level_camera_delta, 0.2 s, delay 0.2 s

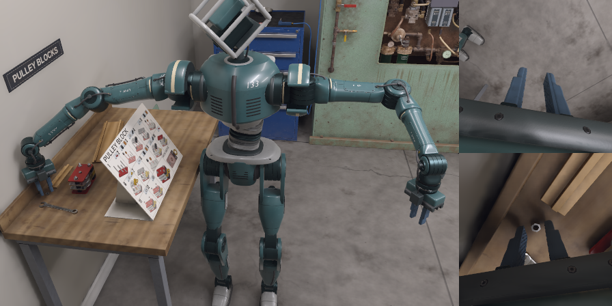R -773 1019 1292, 0 100 1, 78 -1 63, 27. L 577 941 997, 0 100 0, 46 0 -89, 26. Base. Camera 1042, -2 56 83, 100 4 0

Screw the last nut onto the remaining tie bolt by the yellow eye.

R500509500500500500500 L500500500 B500500500
